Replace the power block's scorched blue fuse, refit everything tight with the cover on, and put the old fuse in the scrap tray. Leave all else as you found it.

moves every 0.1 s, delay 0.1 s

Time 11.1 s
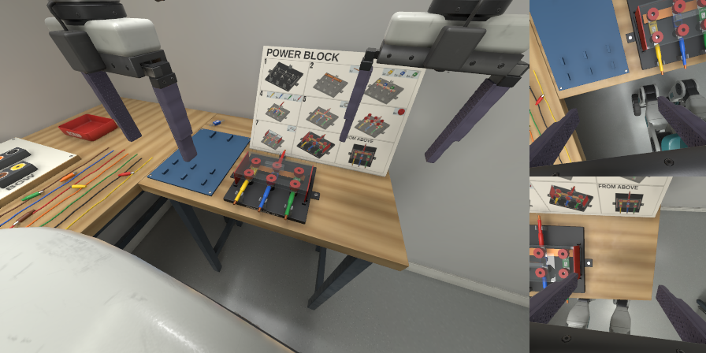C545 R553546315500600500591500458128e590491251 L452547316500600500591500458128e386494283

hold
B503500494
B511500479
B521499462
L502501502 B527499451
R502501500 B527499451
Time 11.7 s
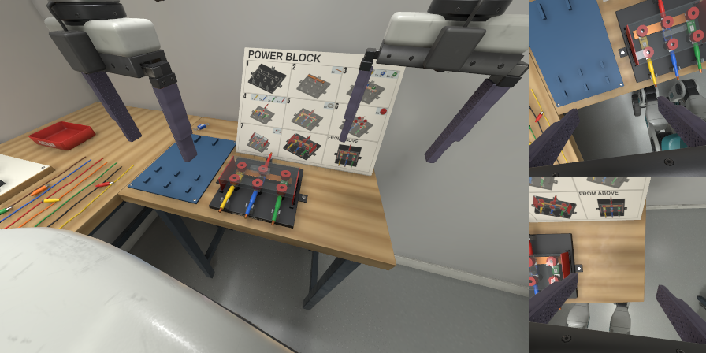C545 R553546315500600500591500458128e589491251 L452547316500600501591500458128e384494280

R501500499 B521499460
R499499499 B511499478
hold
R497499499
hold
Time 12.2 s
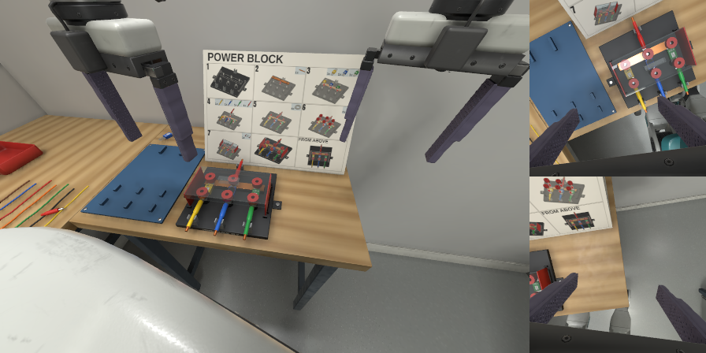C545 R553546315500600500591500458128e591491251 L452547316500600500591500458128e386494283

L500500500
hold
hold
hold
R501500499 L501501500500498500500
R507500492500501500500 L505503501500490500500
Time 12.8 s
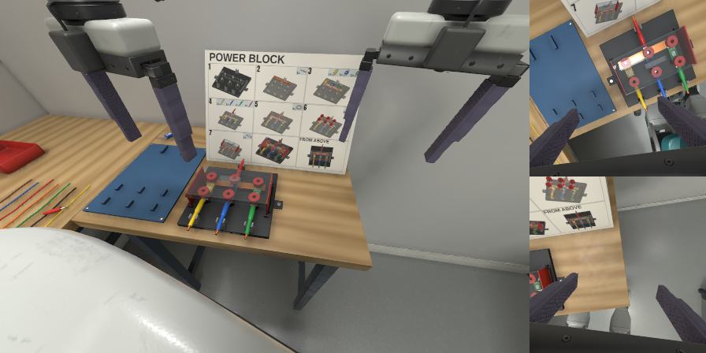C545 R553546315500600500591500458128e590491251 L452547316500600500591500458128e386494283

R514500483500503500500 L510506501500479500500
R523500472500505500500 L516510501500466500500
R529500464500507500500 L520513502500456500500
R531500461500507500500e531500461 L521514502500452500500
R532500460499507500500e528501460 L522515503500451500500e523479501
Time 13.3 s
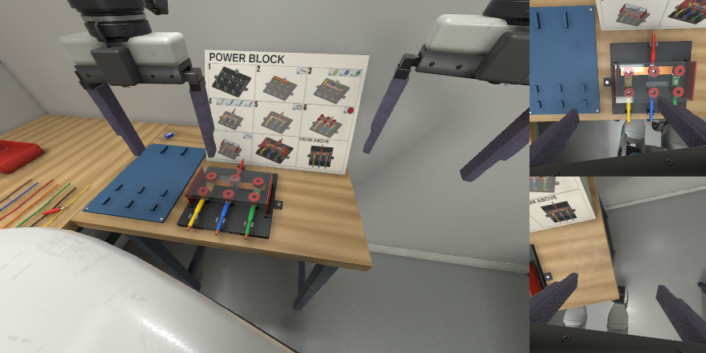C545 R562547303500600501587500451128e602491240 L459552317500600500600500506128e392486282

R532499460499507500500e526505460 L522515503500451500500e519490510
R532500460499507500500e524509459 L522514503500451499500e515500518
R532500460499507500500e522511459 L522514503501451499500e512505522
R533500460499507500500e519514459 L521514503501453500500e513505521
R533500460499507500500e517516459 L516511502500462500500e510506517
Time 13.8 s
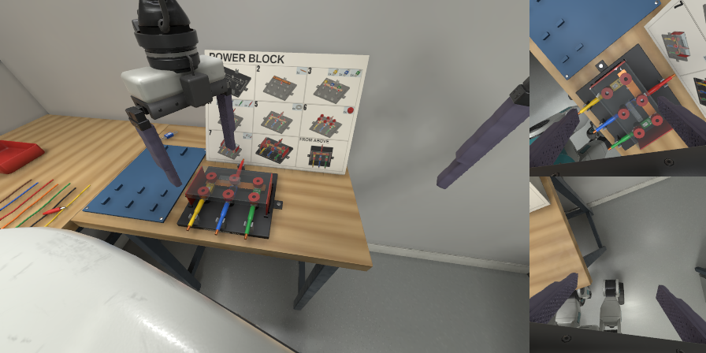C545 R580547281500600501580501440128e616495217 L471560318500600500553500584128e403481289

R532500460499507500500e514519460 L512507501500474499500e505507513
R531499461499507499500e511520462 L506504501500486499500e501505507
R530499463499507499500e508521465
R523500471499505500500
R515500481499503500500
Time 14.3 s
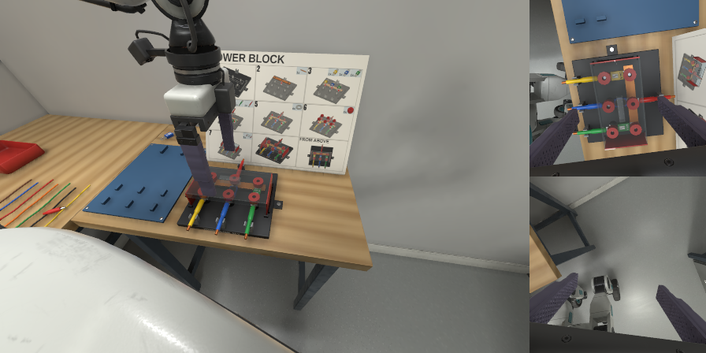C545 R597546259500600501571501429128e624506194 L476564319500600500513501599128e406483295

R508500491
L500500500
hold
hold
L504504501500501500460
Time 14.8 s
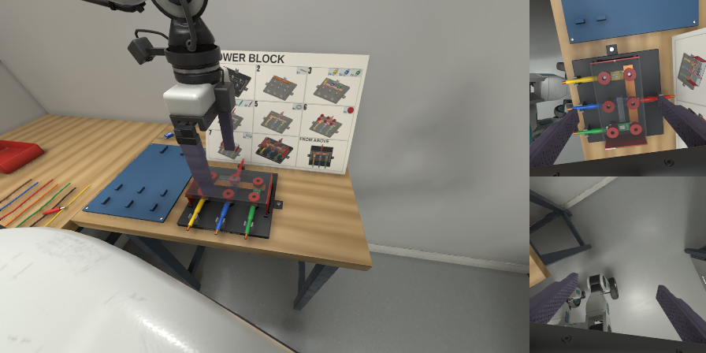C545 R602546254500600500569500428128e625510189 L476563319500600500514500599128e406483295

L508510501500501500460e507503509
L508516501500501500460e507505511
L506520501e506504510
L503518500501500500460e505503507
L501513500501500500460
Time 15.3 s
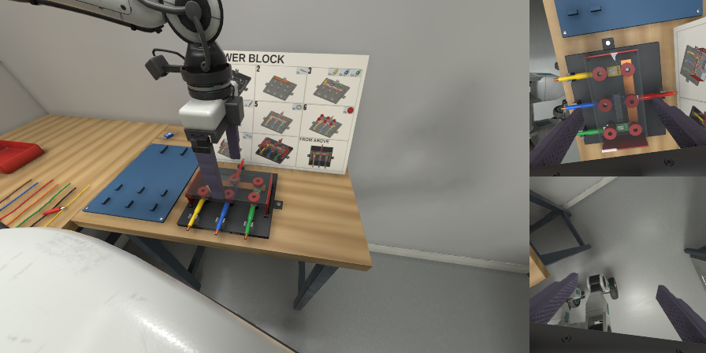C545 R602547254500600500569500428128e625510189 L479570320500600499515501599102e409485299

L500506500500500500460
L500502500500500500473
hold
L500500500500500500464
hold
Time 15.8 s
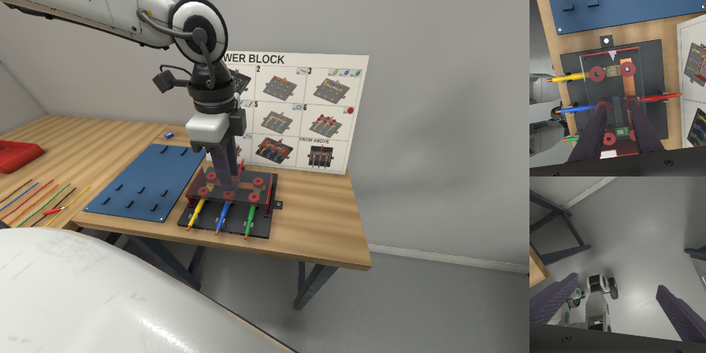C545 R602547254500600500569500428128e625510189 L480574320500600500515500599036e410486300

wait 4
L500498500
L500496500
L500492500
L500486500
L500482500
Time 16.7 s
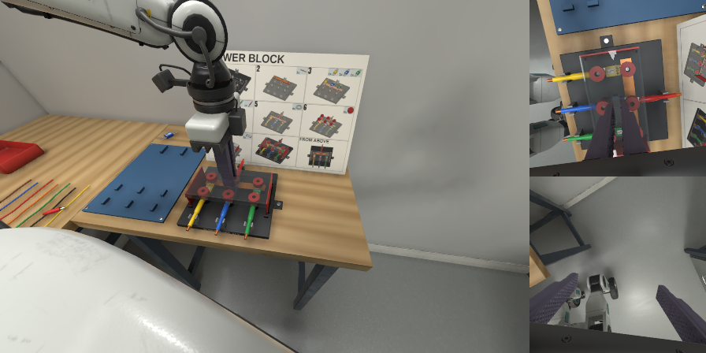C545 R602547254500600500569500428128e625510189 L480573320500600500515500599011e410485300

L499482500
L494481500
L487481499
L473487498
L459495499
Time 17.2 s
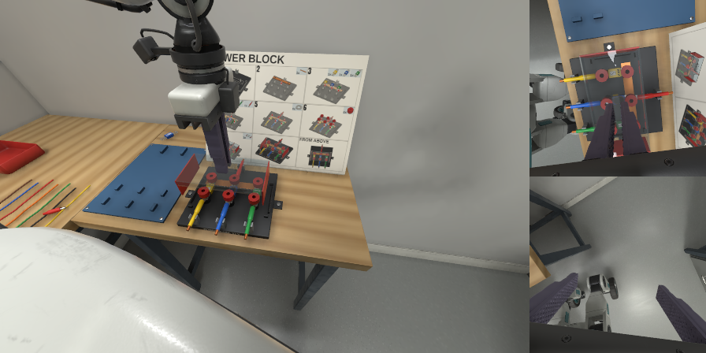C545 R602547254500600500569500428128e625510189 L477562319500600500515500599011e406484296

L451499498
L448500498
L447500497
L448501497e464559490
L456501499
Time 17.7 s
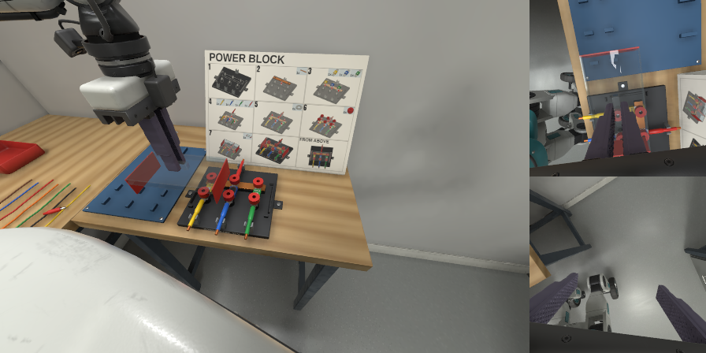C545 R602547254500600500569500428128e625510189 L451561318501600500515499599011e382503287

L465501502499500501500
L476501513
L484502525
L486504537
L486507546
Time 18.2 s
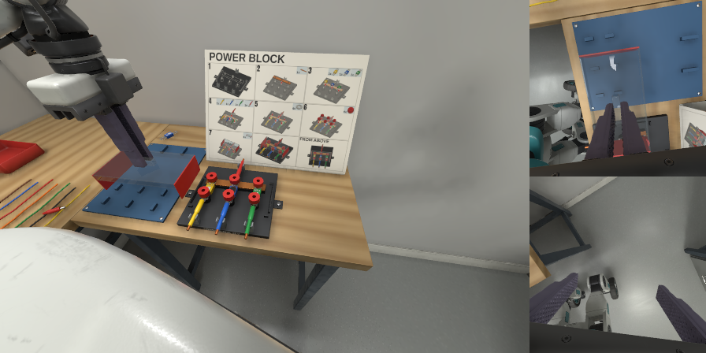C545 R602546254500600500569500428128e625510189 L434561324501600499515501599011e375523286

L486509550
L486511550
L486511548
L487511544
L491513532
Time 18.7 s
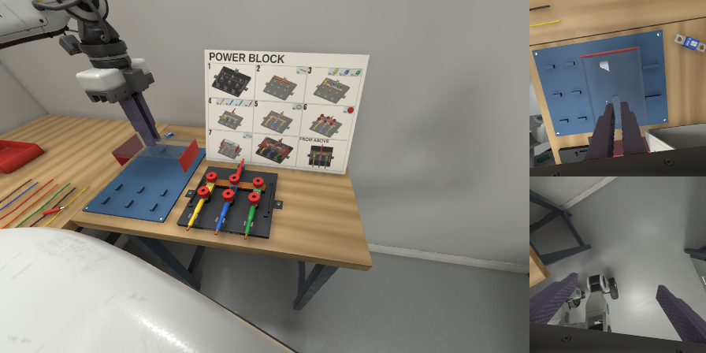C545 R602546254500600500569500428128e625510189 L426567349500600498515501599011e381511291

L495515519
L498514508
L500511502
L501507500
L501504500500500500527
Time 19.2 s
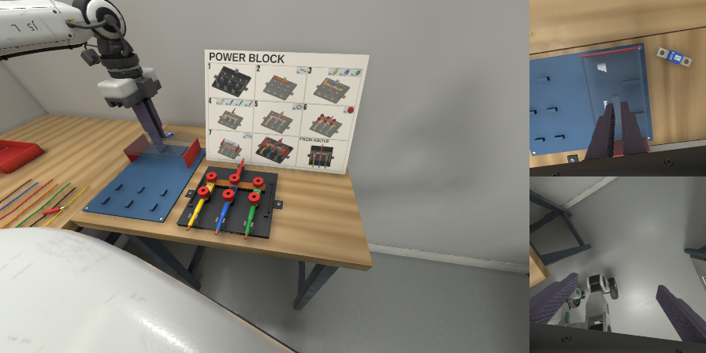C545 R602546254500600500569500428128e625510189 L423574359500600500515500599011e385509294

hold
hold
L500501500
hold
hold
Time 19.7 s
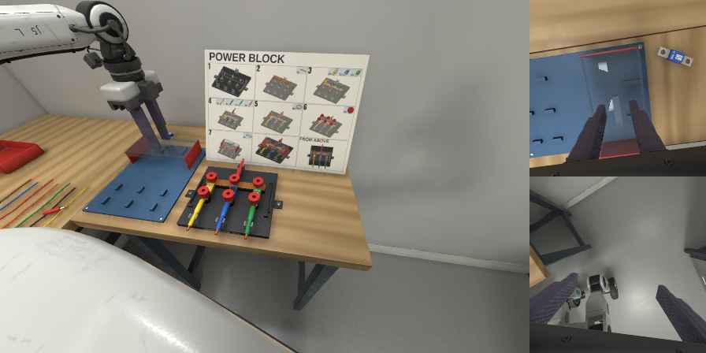C545 R602546254500600500569500428128e625510189 L423575359500600500515500599038e385509295

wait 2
L500498500
L500496500
L500493500
L501490500500501500500
L505488497500506500500
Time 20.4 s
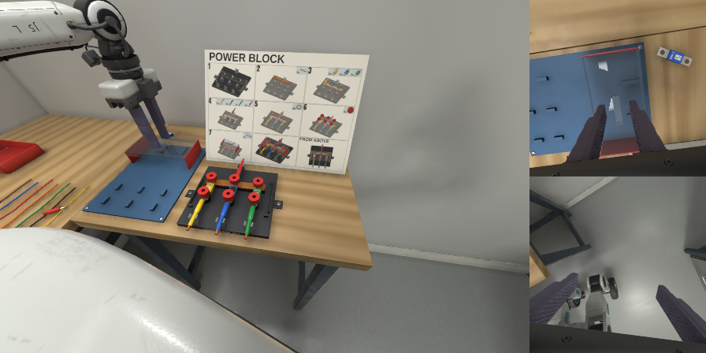C545 R602546254500600500569500428128e625510190 L423573359500600500515500599038e385509295

L511488494500514500500
L521494488500527500500
L530500482500539500500
L536503479500547500500e504499505
L538503478500550500497e506498507
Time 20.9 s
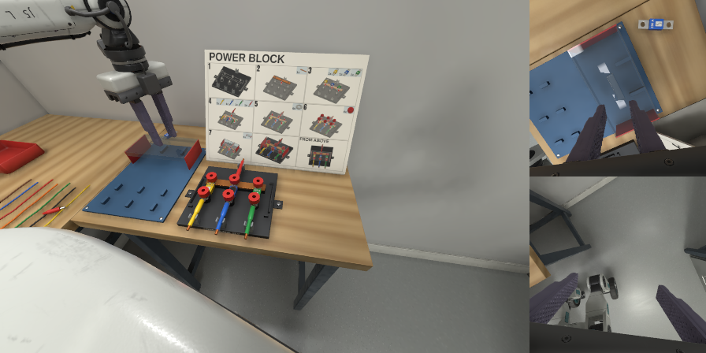C545 R602546254500600500569500428128e625510190 L432569354500600500553500585038e386506295

L538503478499550499500
L539503478499550499500
L539503478500551499500
L539502477500551499500
L539502477499550499500
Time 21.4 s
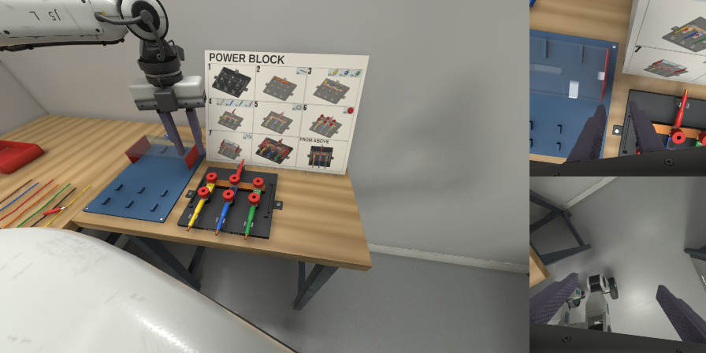C545 R602547254500600500569500428128e625510189 L454571342499600500600501504038e392503299

L539503478499550499500e521492513
L538503478500550499500e522495514
L536503479500548499500
L530502483500539499500
L521501488500527500500
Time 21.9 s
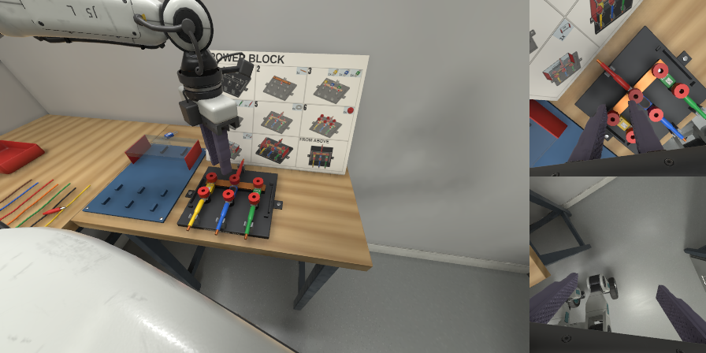C545 R602547254500600500569500428128e625510190 L475573329500600500561500421035e404497306

L511501494499514500500
L503501498499504499500
L499500500500500499500
hold
hold
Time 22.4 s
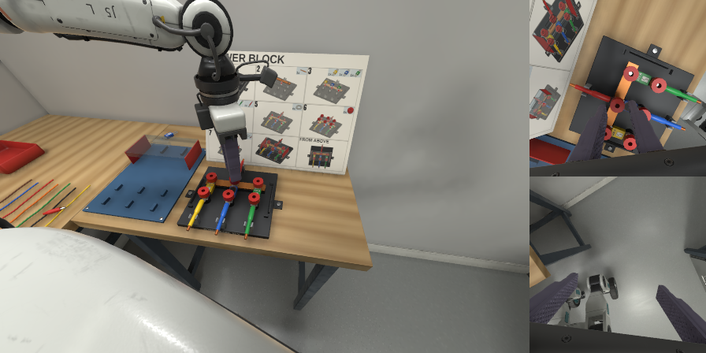C545 R602547254500600500569500428128e625510189 L481573326500600500538500407035e408496308

hold
L501506501500497500500
L501513501500495500500
L501515500500496500500
L500513500
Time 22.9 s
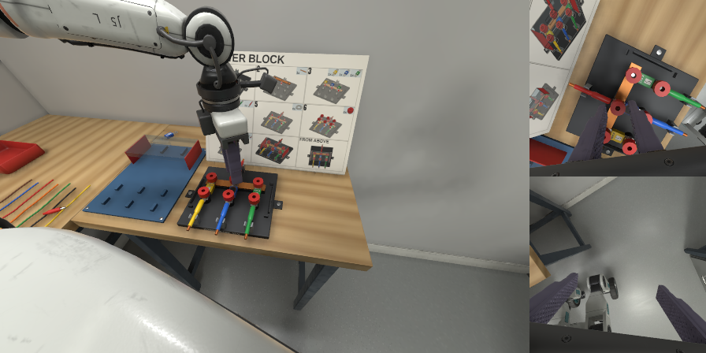C545 R602547254500600500569500428128e625510189 L481577326500600500542500409035e409497308

L500508500
hold
hold
L500500500500500500465
hold
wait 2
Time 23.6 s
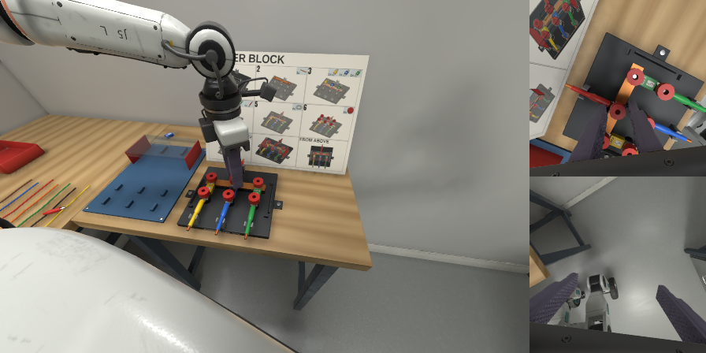C545 R602547254500600500569500428128e625510189 L481580326500600500543500410035e409498309

hold
hold
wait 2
L500500500500477500500
L500500500500455500500e502493497
L500499500500447500500
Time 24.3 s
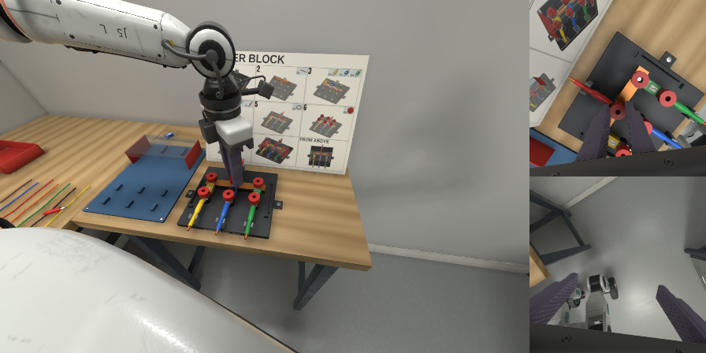C545 R602547254500600500569500428128e625510189 L481580326500600500563500423024e409497309

L500499500500447500500
L500499500500447500500
L500499500500446500500
L500499500500446500500e503495497
L501499500500447500500e501499499
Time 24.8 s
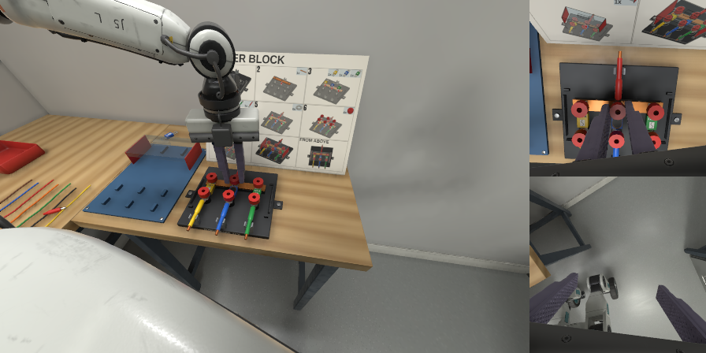C545 R602547254500600500569500428128e625510189 L481580326500600500599500514024e412491306

L501499500500447500500e501500500
L501499500500447500500e501499500
L501499500500447500500e500502502
L501499500500446500500e502500500
L501499500500446500500e501501501
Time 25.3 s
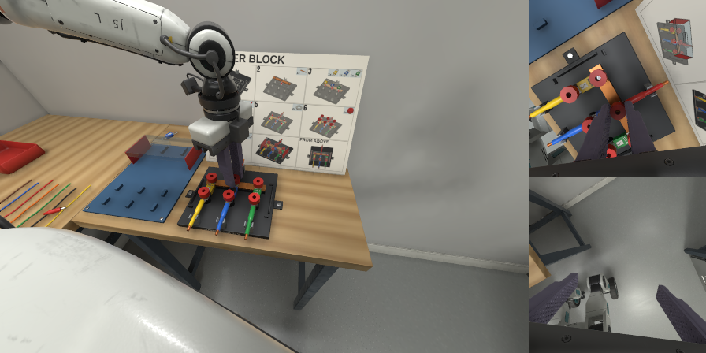C545 R602547254500600500569500428128e625510189 L481580326500600500540500592024e412491306

L501499500500447500500e502499500
L502499500500447500500e501500500
L502499501500446500500e501499499
L502499501500446500500e500500500
L501499501500447500500e500498499
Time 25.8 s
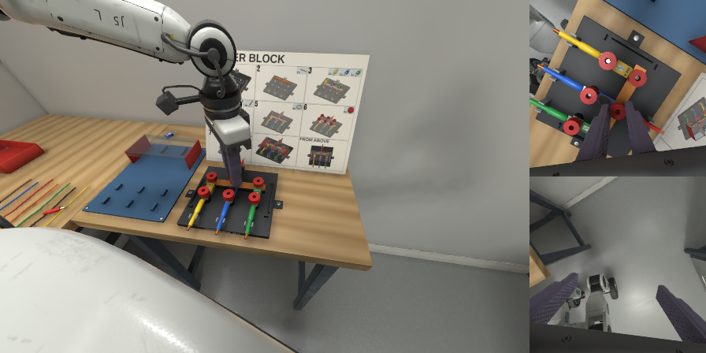C545 R602546254500600500569500428128e625510190 L481579326499600500442500582024e412490305

L501499501501447500500e499500500
L501499501501447500500e499501500
L501499501501446500500e500501501
L501499501501446500500e501498500
L501499501501447500500e501499500
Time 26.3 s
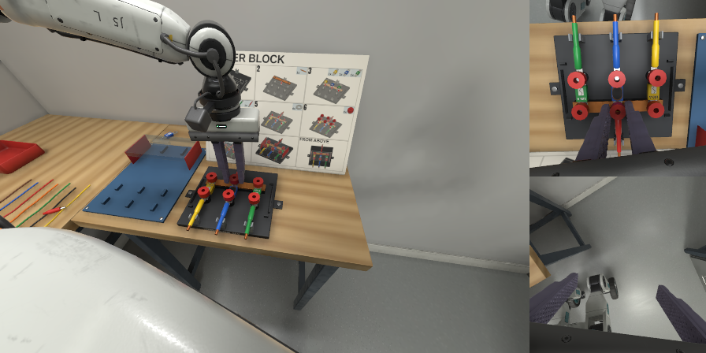C545 R602547254500600500569500428128e625510190 L481580326500600500400500493024e412490305

L501499501500447500500e501499499
L500499501500447500500e501500500
L500499501500446501500
L500499501500446501500e506489494
L500499501500450501510
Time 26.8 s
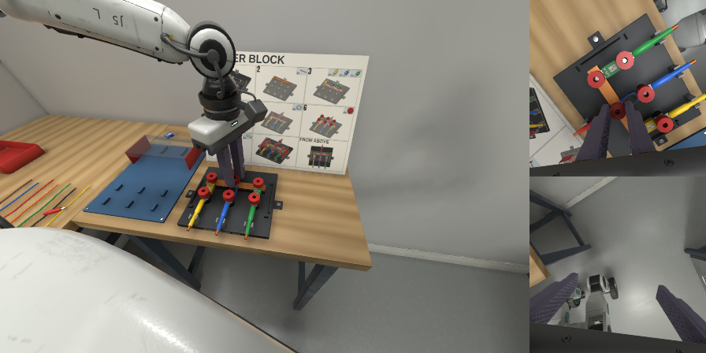C545 R602547254500600500569500428128e625510189 L481580326500600500454500411024e413489305

L500499501500470500509
L500499501500490500500
L499500500
L499500499500504501500
L500500499500523501500
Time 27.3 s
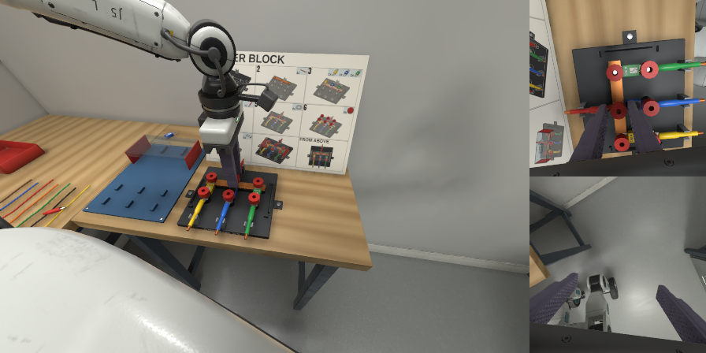C545 R602547254500600500569500428128e625510189 L481579326500600500489500401033e414485302

L500501500500542500500e493513508
L500501500500550500500
L500500500500552500500
L500500500500553500500e493515508
L500500500500553500500
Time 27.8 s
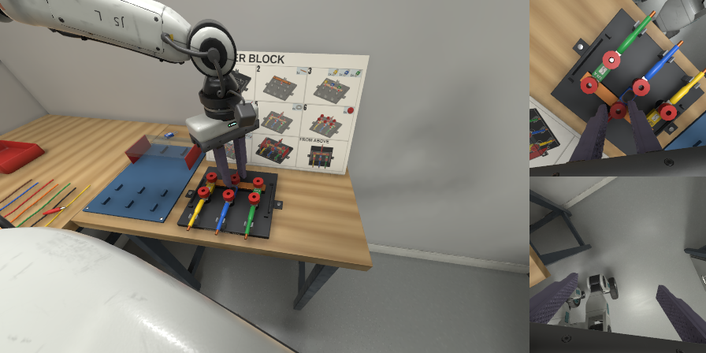C545 R602547254500600500569500428128e625510190 L481579326500600500419500441033e412490306

L499500500499552500500
L500500500499552500500e495512506
L500500500500552499500
L500500500500552499500
L500500500500553500500e498510505
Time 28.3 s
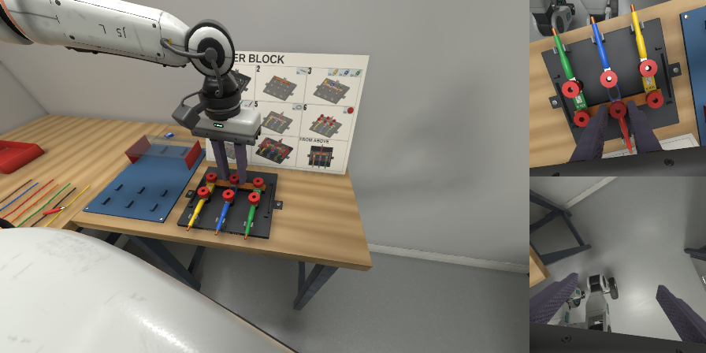C545 R602547254500600500569500428128e625510189 L481579326500600500407500536033e409497309

L500500500500553500500
L500500500500552500500
L500500500500552500500e498509504
L500500500500552500500
L500501500500552500500
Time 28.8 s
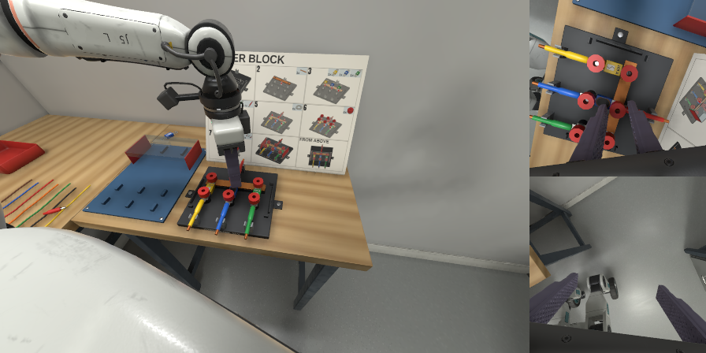C545 R602547254500600500569500428128e625510190 L481579326500600500481500598033e408502311

L501500500500553500500
L500500500499553500500e500500500
L500500500499552500500
L500500500500552500500e500498499
L500500500500552500500
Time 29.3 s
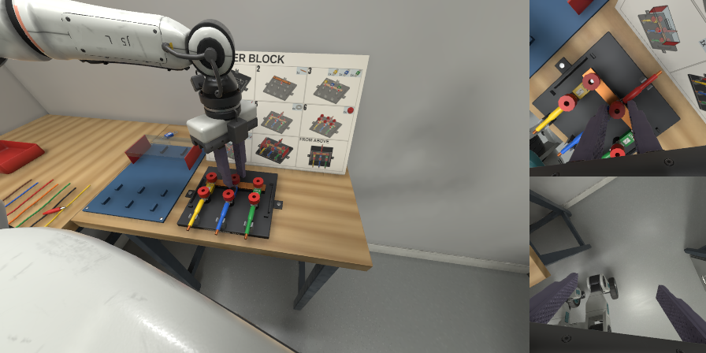C545 R602547254500600500569500428128e625510189 L481579326500600500573500568033e408504312

L500500500500553500500
L500500500500553500500e499500500
L500500500500552500500
L500500500500552500500
L500500500499549500500e500500500
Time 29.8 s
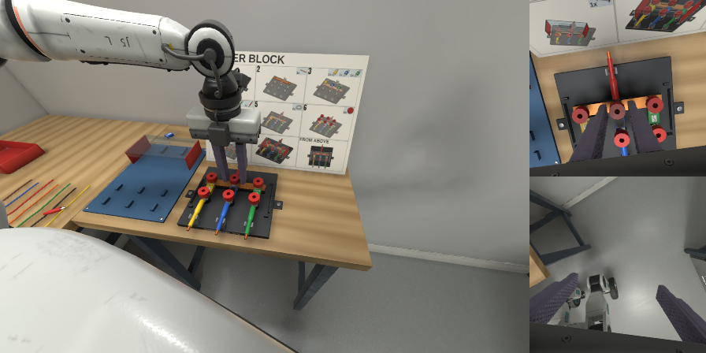C545 R602547254500600500569500428128e625510190 L481579326500600500597500475033e408504312

L500500500500530500500
L500500500500510500500
hold
L500500500500500500467
hold
hold
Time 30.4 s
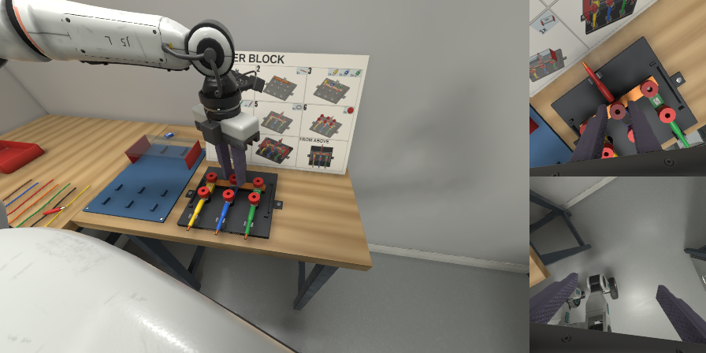C545 R602547254500600500569500428128e625510189 L481579326500600500581500441033e407504312

hold
hold
hold
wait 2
L500500500500477500500
L500500500500455500500
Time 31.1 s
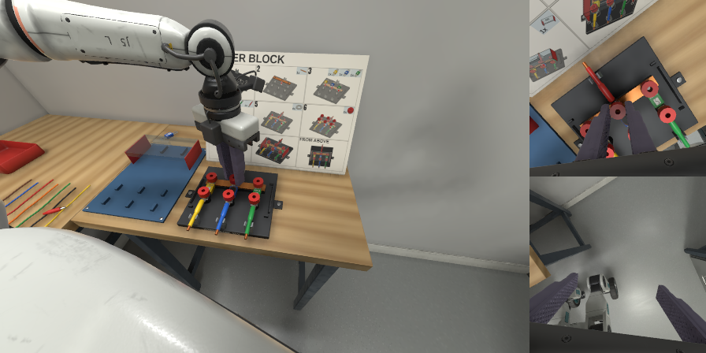C545 R602547254500600500569500428128e625510189 L481579326500600500584500445024e408504312

L500500500500448500500
L500500500500448500500
L501500500500448500500e502493497
L501500500500448500500
L501500500500447500500
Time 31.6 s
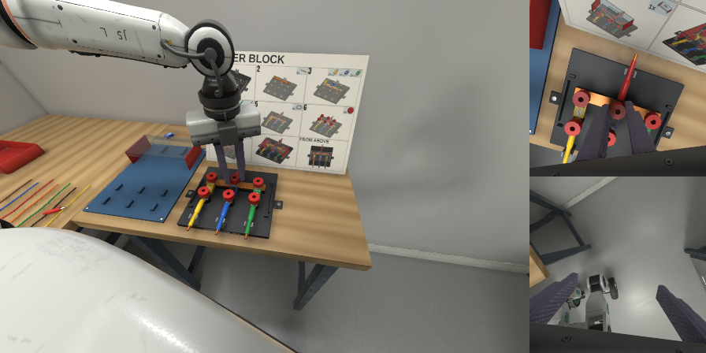C545 R602547254500600500569500428128e625510190 L481579326500600500592500540024e409499310

L501500500500447500500e504490496
L501500500500448500500
L501500500500448500500
R501500500 L501500500500448501500e506490495
L501500500500447501500
